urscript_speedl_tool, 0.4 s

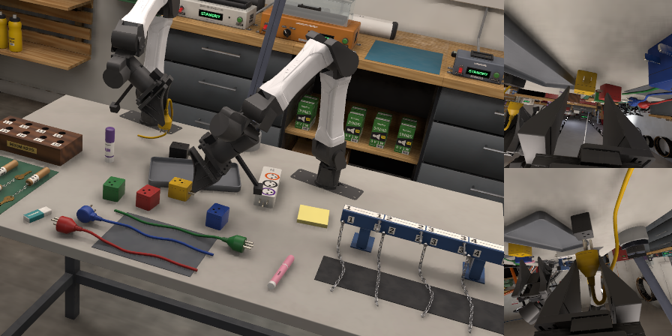R -157 713 1663, 77 62 -11, 14 0 99, 35. L -29 766 1418, -70 69 21, -28 0 -96, 58. Camera 819, 6 45 89, 99 -13 0

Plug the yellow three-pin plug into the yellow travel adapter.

speedl(in_tool([0.000, 0.000, 0.000, 0.00, 0.00, 0.00]), a=5) # right
rq_move(171) # right
speedl(in_tool([0.006, 0.006, 0.022, 0.01, -0.02, 0.01]), a=5) # left
rq_move(56) # left
